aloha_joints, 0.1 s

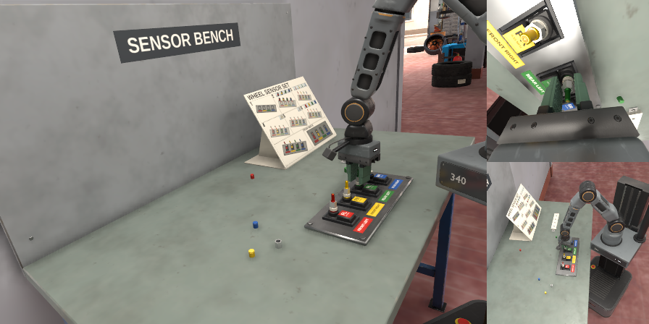R joints 53 33 129 0 18 -71, 263 -269 53, 0 0 -100, 31 -95 0, 23. Torso joints 545. Base. Camera 794 404 435, -28 -90 -34, -93 34 -13
[0.926, 0.581, 2.255, 0.003, 0.308, -1.243, 0.25, 0.545, 0.000, 0.000, 0.000]

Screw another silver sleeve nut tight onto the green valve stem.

[0.925, 0.581, 2.255, -0.001, 0.308, -1.692, 0.25, 0.545, 0.000, 0.000, 0.000]
